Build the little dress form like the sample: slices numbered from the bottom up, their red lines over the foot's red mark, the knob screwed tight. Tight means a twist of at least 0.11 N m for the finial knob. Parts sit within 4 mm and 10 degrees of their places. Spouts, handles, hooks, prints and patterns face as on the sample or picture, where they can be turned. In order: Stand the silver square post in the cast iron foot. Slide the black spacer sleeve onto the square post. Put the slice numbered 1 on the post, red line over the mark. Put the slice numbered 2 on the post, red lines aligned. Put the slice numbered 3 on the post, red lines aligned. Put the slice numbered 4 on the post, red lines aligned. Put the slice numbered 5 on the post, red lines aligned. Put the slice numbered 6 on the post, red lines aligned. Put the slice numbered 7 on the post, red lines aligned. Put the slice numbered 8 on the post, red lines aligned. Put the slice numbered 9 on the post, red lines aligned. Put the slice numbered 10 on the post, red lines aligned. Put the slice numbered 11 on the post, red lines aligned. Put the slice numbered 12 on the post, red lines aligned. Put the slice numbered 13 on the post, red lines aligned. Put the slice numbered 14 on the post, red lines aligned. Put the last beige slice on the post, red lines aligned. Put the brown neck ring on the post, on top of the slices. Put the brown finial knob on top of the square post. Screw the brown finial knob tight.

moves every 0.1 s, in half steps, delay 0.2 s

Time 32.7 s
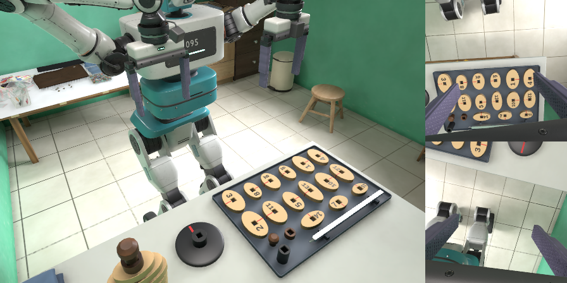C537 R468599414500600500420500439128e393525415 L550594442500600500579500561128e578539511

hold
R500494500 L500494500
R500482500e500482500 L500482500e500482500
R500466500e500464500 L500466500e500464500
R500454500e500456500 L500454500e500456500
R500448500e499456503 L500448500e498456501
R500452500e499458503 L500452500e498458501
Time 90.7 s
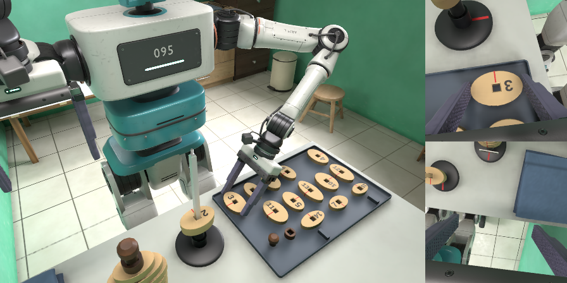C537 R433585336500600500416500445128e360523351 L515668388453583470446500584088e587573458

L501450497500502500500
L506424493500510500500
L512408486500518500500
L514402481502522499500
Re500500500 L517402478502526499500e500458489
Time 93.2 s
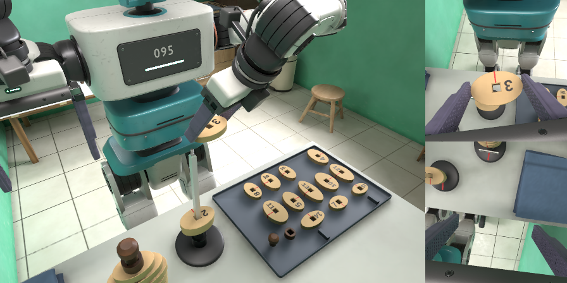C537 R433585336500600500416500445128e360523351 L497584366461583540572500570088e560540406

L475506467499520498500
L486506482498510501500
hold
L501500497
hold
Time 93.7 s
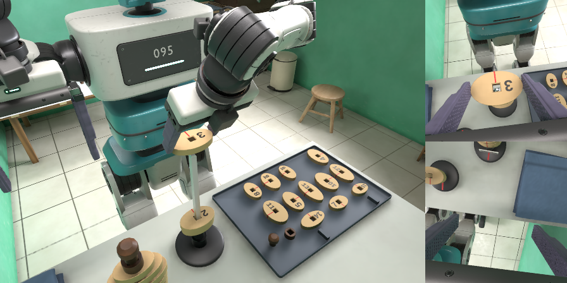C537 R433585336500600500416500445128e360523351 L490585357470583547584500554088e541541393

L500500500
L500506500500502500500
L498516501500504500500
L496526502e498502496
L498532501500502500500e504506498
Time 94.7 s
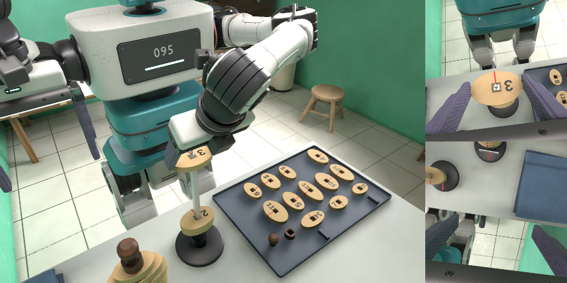C537 R433585336500600500416500445128e360523351 L490598357470583548585500552088e543546392

L500596500
L500596500
L500596500e499542498
L500590500
L500578500
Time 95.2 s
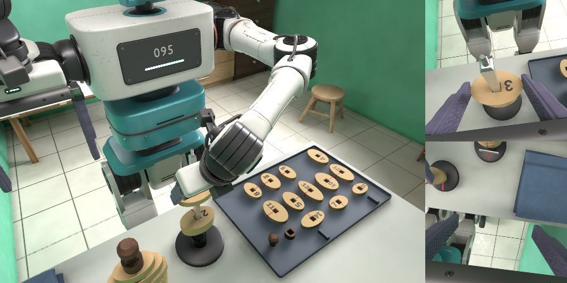C537 R433585336500600500416500445128e360523351 L490624358470583548585500552088e545559391

L500558500
L500538500
L500520500499500498510
L500508500499500498509
hold
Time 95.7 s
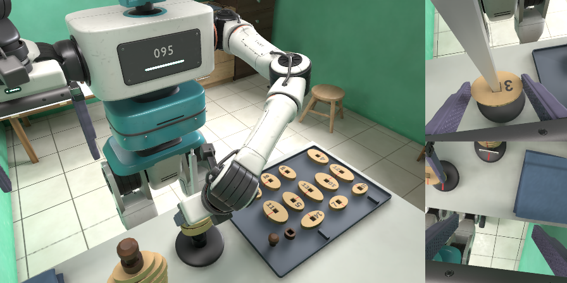C537 R433585336500600500416500445128e360523351 L490641358470583548585500552088e543569391

hold
hold
hold
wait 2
L508490488
L518482475
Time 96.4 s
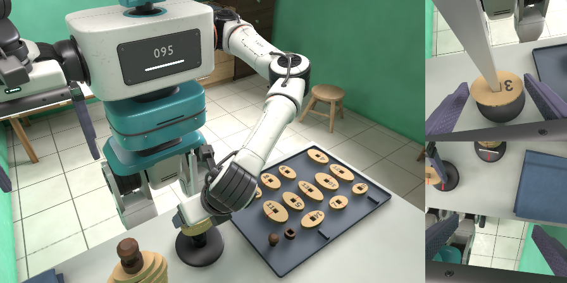C537 R433585336500600500416500445128e360523351 L490641358471583547585500552097e543569391

L534472462
L551468461
L569484493497500499500
L581504529497500499463
L588514550497500499500
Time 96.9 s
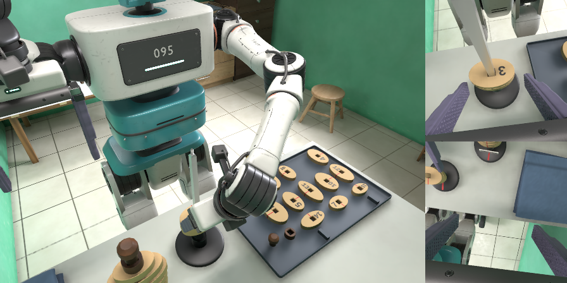C537 R433585336500600500416500445128e360523351 L497636351471583548585500552097e539567389

L588516554497500497500e587484557
L586516555497500497500
L585518558
L587518557499500498500
L587518557497500497500
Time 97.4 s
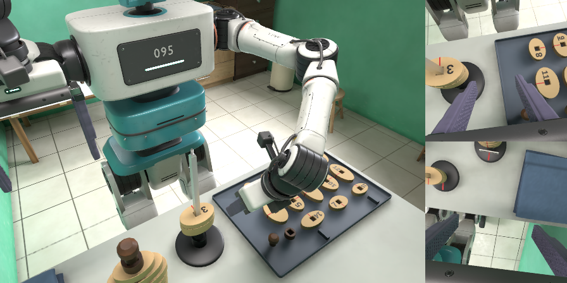C537 R433585336500600500416500445128e360523351 L521639363472585544585500553060e561564403

L583518558497500497500
L580518562
L579518564499500498500e542490569
L576518568497500497500e539488572
L573516569497500497500
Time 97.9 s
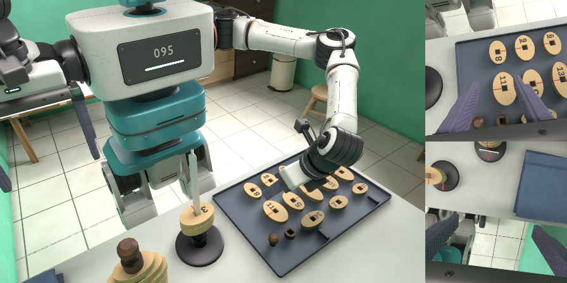C537 R433585336500600500416500445128e360523351 L544644379473587542585500553060e577565422

L571516572498500496500
L569518577498500496500
L564518579
L560516581497500499500
L559516584497500497500
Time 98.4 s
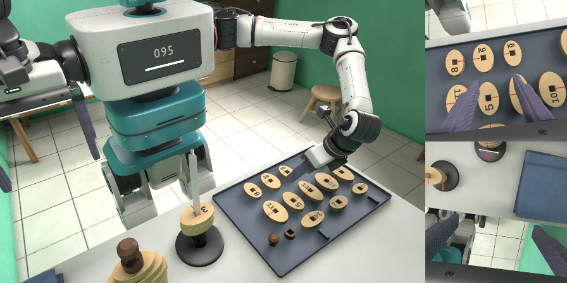C537 R433585336500600500416500445128e360523351 L564649399475589539585500553060e586563444

L555518585
L554518586499500498500e499494581
L555516585497500497500
L555516583
L548524578499500498500
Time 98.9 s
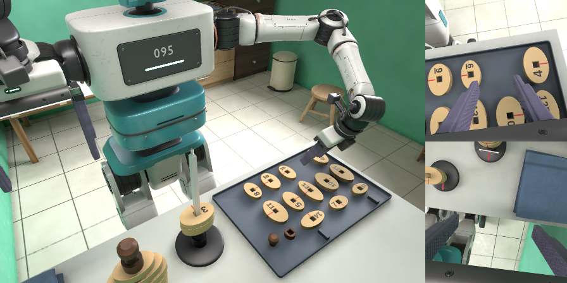C537 R433585336500600500416500445128e360523351 L580654423477590536585500553060e588564467

L541530565499498498500
L525532539
L511528515499500498500
L501516502
hold
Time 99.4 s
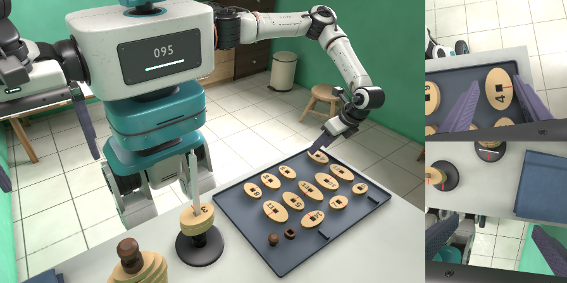C537 R433585336500600500416500445128e360523351 L592660442477591534584501554060e585565482

hold
L500500500
L502502499
L499512498
L499524498
L500528500
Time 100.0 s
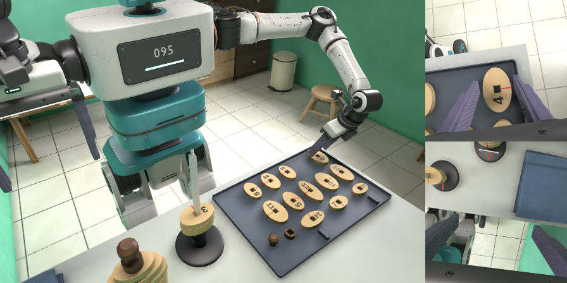C537 R433585336500600500416500445128e360523351 L592663442478591534584500554060e585566482

L500526500
L500516500
hold
hold
L500498500500500500460
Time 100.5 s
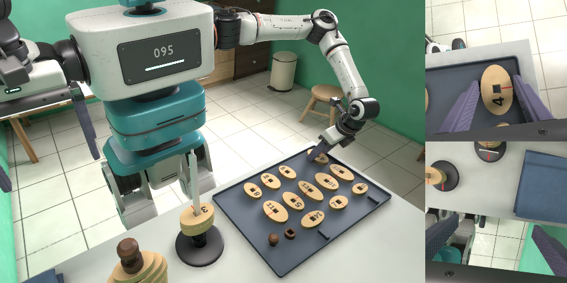C537 R433585336500600500416500445128e360523351 L592669442478591534584500554060e586567479

L500500500500500500460
L500500500500500500460
L500500500500500500490
L500498500500500500490
L498484501500500500490
L497466499500498500500
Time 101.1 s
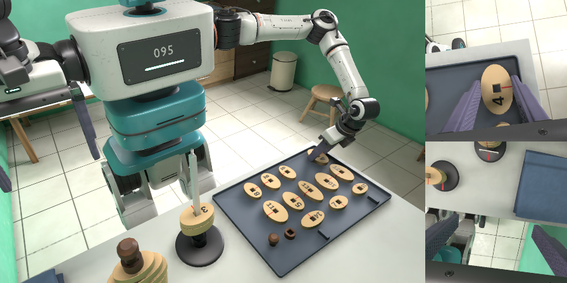C537 R433585336500600500416500445128e360523351 L592669442478591534584500554052e586567479

L484446487500492500500
L464432472500486500500
L445432456501478502500
Re502500499 L433438448501470502500e502484490
L427442444501468502500
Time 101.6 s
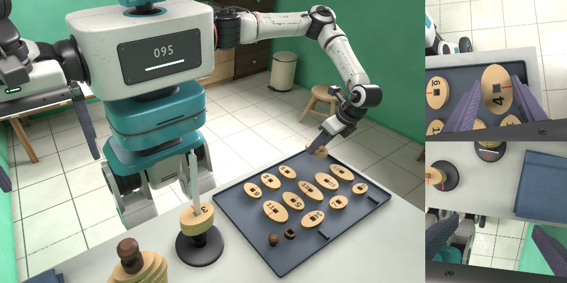C537 R433585336500600500416500445128e360523351 L586656437476592532580500561052e585565483

L426442442501470502500
L428442441501470502500
L430442441501468502500
L427442440499468503500
L428442441498468501500e504480472
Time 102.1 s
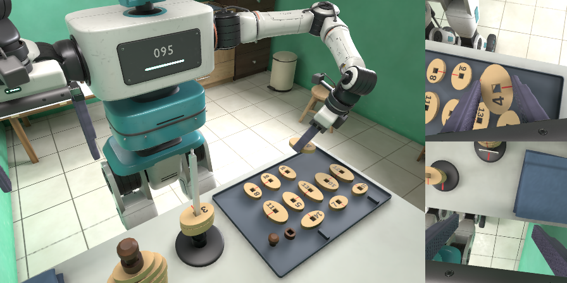C537 R433585336500600500416500445128e360523351 L564638420467591523556499583052e586561478

L428442441500466500500e504478468
L430442441501466502500e503474466
L430442441499466503500
L430442441498466501500
L430442441500468500500
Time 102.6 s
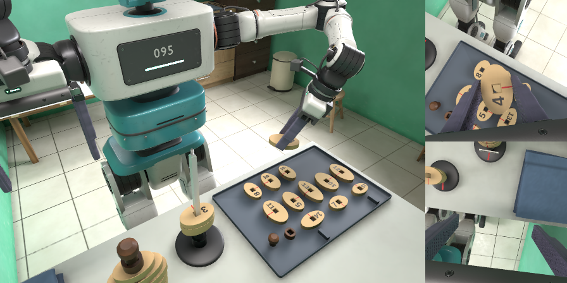C537 R433585336500600500416500445128e360523351 L547623405462592513531499595052e587556471

L430442441501466502500
L430442441499466503500
L430444441499466503500e489458453
L430442441498464501500
L431442440498464501500
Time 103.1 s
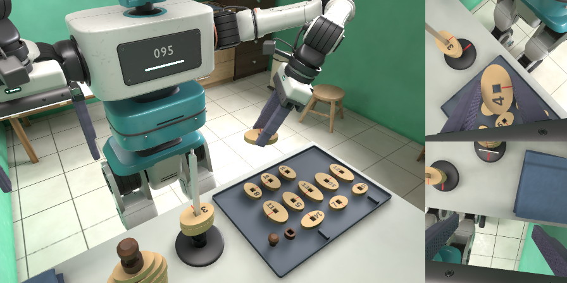C537 R433585336500600500416500445128e360523351 L527607388460592500499500600052e586548458

L431442440499466503500
L431442440499466503500
L431446440500466500500e460440445
L429450439500466500500e451438445
L426468438498470501500e447450442
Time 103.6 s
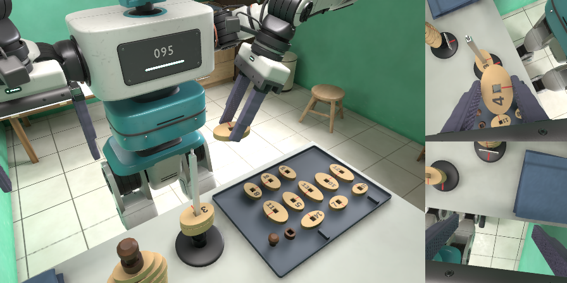C537 R433585336500600500416500445128e360523351 L508591371462591487467500594052e580534442

L430486441498476501500e447464442
L446498453498484501500e458478452
L465504469498492501500e474490470
L486504487e488496488
L497502497
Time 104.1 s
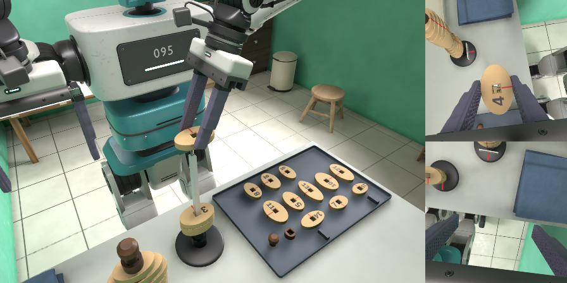C537 R433585336500600500416500445128e360523351 L490585357466592479447500585052e566522426

hold
hold
L502512499
L504526498500502500500
L502534499
L502540499
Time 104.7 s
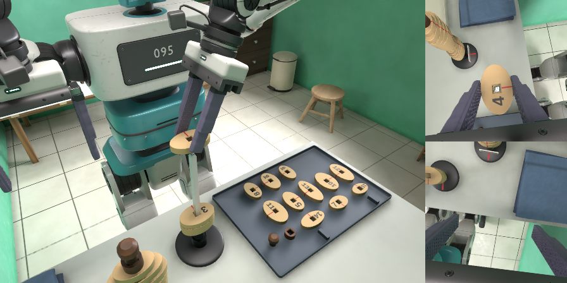C537 R433585336500600500416500445128e360523351 L489586355466591478446500584052e564521424

L500556500
L500576500
L500592500e502528480
L500602500e501530476
L500604500e499534472
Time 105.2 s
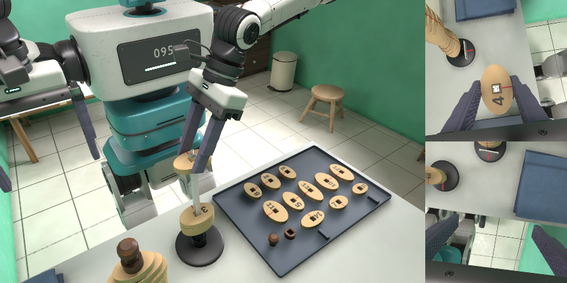C537 R433585336500600500416500445128e360523351 L489601355466591478447500585052e566527421

L500602500e497536471
L500596500e495536472
L500582500e494534474
L500558500e494526481
L503534501500500500510e495514489
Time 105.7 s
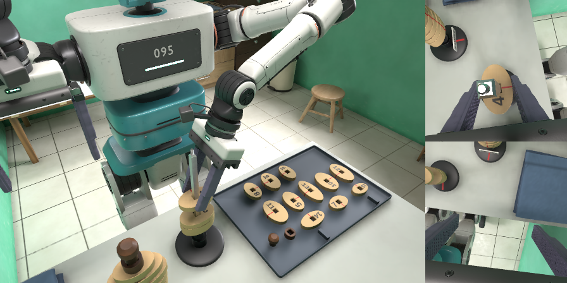C537 R433585336500600500416500445128e360523351 L489629355466591479447500585052e565537413

L503514501500500500509
hold
hold
hold
hold
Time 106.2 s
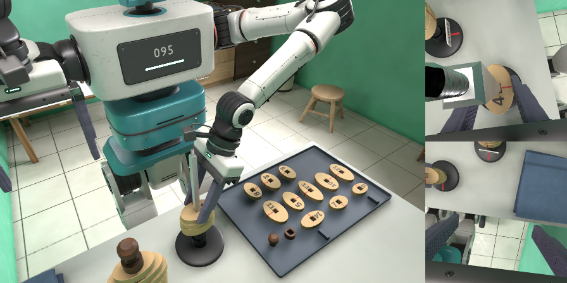C537 R433585336500600500416500445128e360523351 L489638355465591478447500585060e565540410

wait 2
L511492506
L526482515
L549474529500504500500
L569474540500508500500
L577492544500520500500
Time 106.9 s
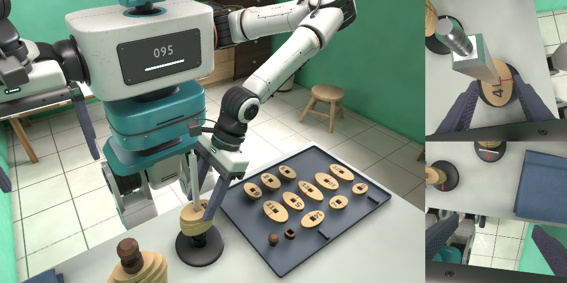C537 R433585336500600500416500445128e360523351 L493635358466591478447500585061e567539413

L578516541502532499494
L576532535502536499500
L573534534500536500500
L569532534500536500500
L566530533502538499500e513526527
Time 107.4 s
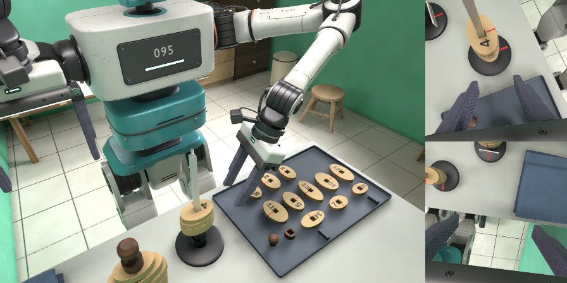C537 R433585336500600500416500445128e360523351 L516638370460591489473500596061e582549435

L561528531501538497500e507516517
L555526527499536498500
L549524525500536500500
L546522522500538500500
L541518520499538498500
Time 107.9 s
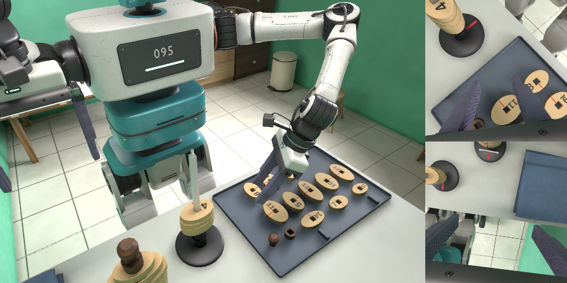C537 R433585336500600500416500445128e360523351 L531645378459591502504500600055e585555441

L536516519499536498500
L534516518502536499500
L533516517502536499500
L535516516499536498500
L535516516499536498500
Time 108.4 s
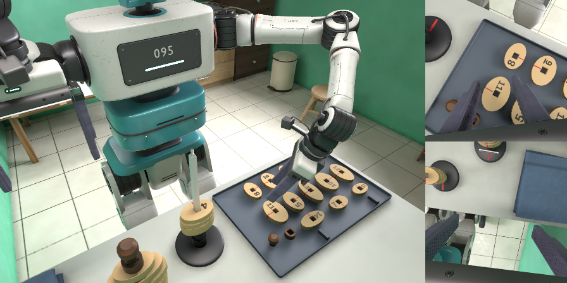C537 R433585336500600500416500445128e360523351 L542650383462591516539500592055e585559440

L535514516500538500500e495502483
L533514517500538500500
L534516518499536498500
L536518518499536498500
L532520515500532500500
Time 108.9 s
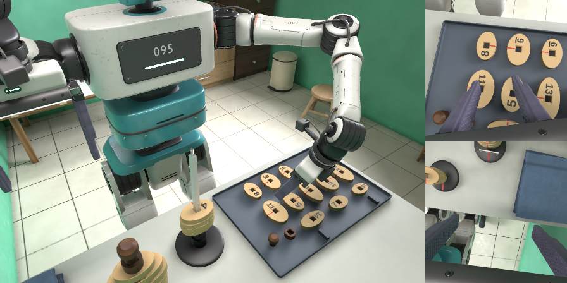C537 R433585336500600500416500445128e360523350 L551654388470591528568500573055e584561436

L527526513500526500500
L516532506500516500500
L507530501500508500500
L503518501
L502504499499500498500
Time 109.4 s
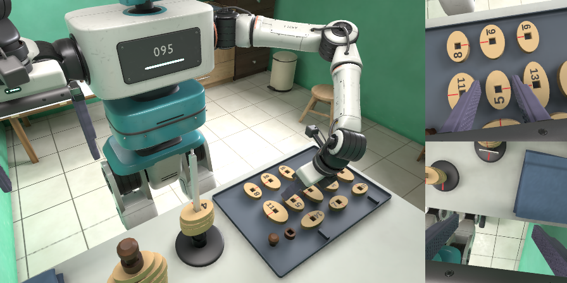C537 R433585336500600500416500445128e360523350 L558661391477591534584500555055e583564434

L500500500
hold
L500502500
L499512498
L501522497
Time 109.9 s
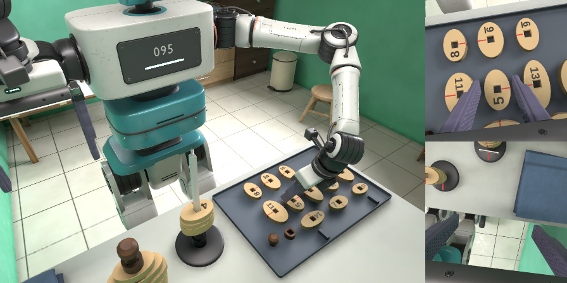C537 R433585336500600500416500445128e360523350 L558663391478591534584500554055e583566434

L500526500
L500526500
L500516500
hold
hold
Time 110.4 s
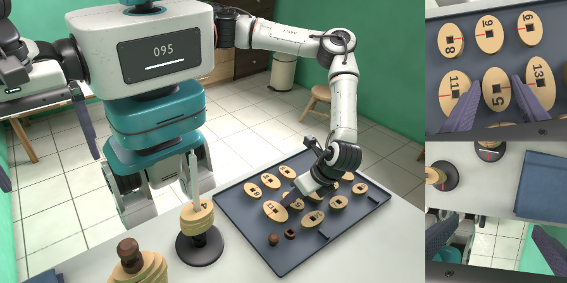C537 R433585336500600500416500445128e360523350 L558669391478591534584500554055e582569432

L500500500500500500460
L500500500500500500460
L500500500500500500460
hold
L500500500500500500490
L500500500500500500490
L500496500500500500490
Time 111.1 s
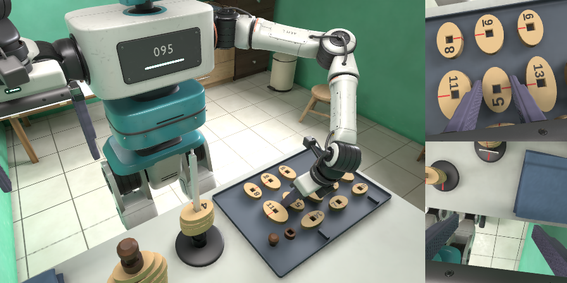C537 R433585336500600500416500445128e360523350 L558669391478591534584500554047e582569432

L500482500
L499464498500498500500e504476505
L490440496500490500500e506464510
L479418491500482500500e507460517
L470412486501472502500e506458519
L463416485501466502500
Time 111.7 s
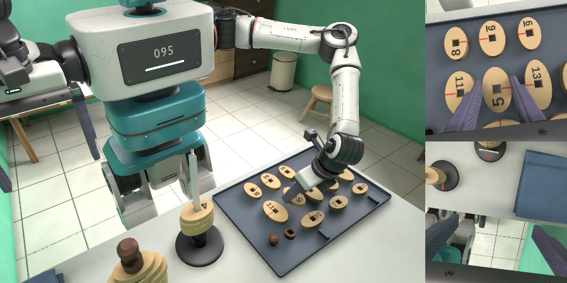C537 R433585336500600500416500445128e360523351 L557658390477592532581500558047e584561435

L460416482503464501500
L459416480503462501500
L459418480501462502500
L458418478500462500500
L455420476500462500500e496460510
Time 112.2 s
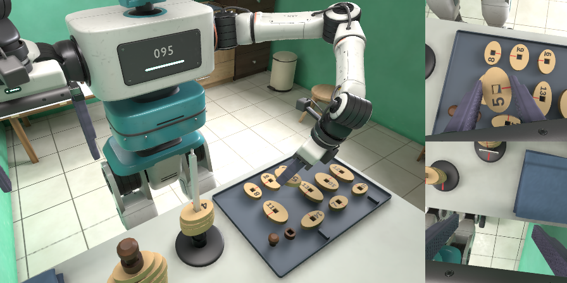C537 R433585336500600500416500445128e360523351 L548637386468591525560500580047e584553439

L451424475501464502500e493460505
L443426474501464502500e491464499
L440428471501462502500e488464498
L437430468498462501500e484460494
L433432465498464501500e482458488
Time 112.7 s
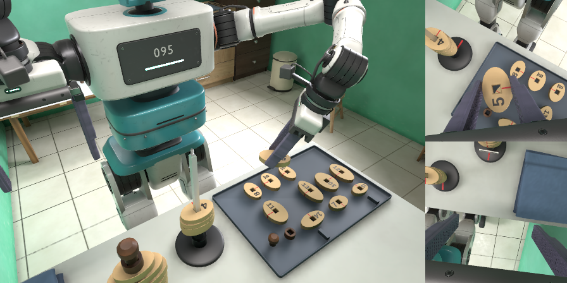C537 R433585336500600500416500445128e360523351 L534615379461592512528500596047e583543442

L428434463501464502500e477456481
L425436462501462502500e473454477
L423438461500462500500e467450477
L424440463498462501500e461448475
L425450462499462503500e458450478
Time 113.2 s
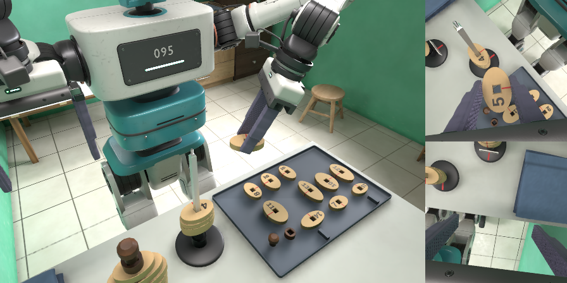C537 R433585336500600500416500445128e360523351 L513594368460592496489500599047e575527436

L431462464499462503500
L436482466500464500500
L444498469500466500500
L458506477498474501500
L475506487498484501500
